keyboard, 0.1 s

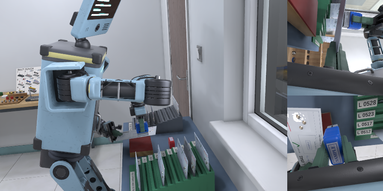R -52 517 1235, 4 100 5, 14 5 -99, 26. L -176 596 1348, 62 -6 -78, -15 -99 -3, 0. Base. Camera 681, -2 27 96, 100 8 0

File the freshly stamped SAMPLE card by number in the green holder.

R> d7 r14 s16 x26 L> d3 r9 s1 i1 e3 l3
